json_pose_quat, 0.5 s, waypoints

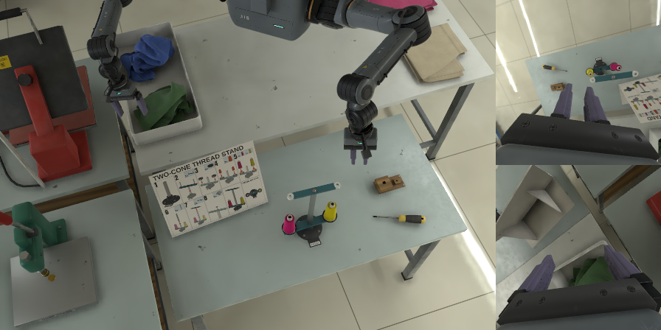R 484 -388 344, 17 28 -94, 27 -94 -23, 94. L 497 488 543, 9 14 -99, 28 -95 -12, 25. Base. Camera 1348 538 1899, -45 -23 -86, -39 92 -4
{"right": {"position": [0.484, -0.388, 0.344], "rotation": [0.131, -0.978, -0.122, -0.104], "gripper": 0.094}, "left": {"position": [0.497, 0.488, 0.543], "rotation": [0.066, -0.987, -0.137, -0.052], "gripper": 0.025}, "base": [0.000, 0.000, 0.000]}

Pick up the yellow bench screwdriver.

{"right": {"position": [0.484, -0.388, 0.331]}, "left": {"position": [0.497, 0.488, 0.531]}}
